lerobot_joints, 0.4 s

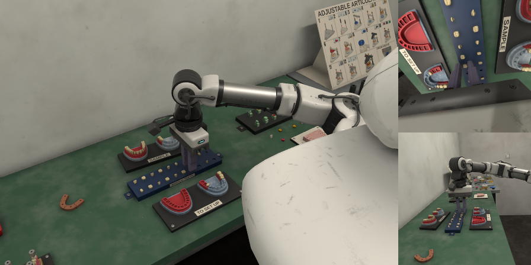R joints 42 97 -79 109 -79 98 -34, 687 103 38, 0 0 -100, 98 21 0, 16. Torso joints 459. Base. Camera -19 338 689, 75 -28 -60, -36 -93 -1
{"j1.pos": 42.5, "j2.pos": 97.3, "j3.pos": -78.5, "j4.pos": 109.5, "j5.pos": -78.9, "j6.pos": 98.3, "j7.pos": -33.7, "grip.pos": 15, "t1.pos": 459.2, "forward.pos": 0.0, "left.pos": 0.0, "turn_left.pos": 0.0}

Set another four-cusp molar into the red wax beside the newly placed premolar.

{"j1.pos": 42.5, "j2.pos": 96.3, "j3.pos": -79.2, "j4.pos": 109.9, "j5.pos": -80.1, "j6.pos": 97.9, "j7.pos": -33.5, "grip.pos": 15, "t1.pos": 458.6, "forward.pos": 0.0, "left.pos": 0.0, "turn_left.pos": 0.0}
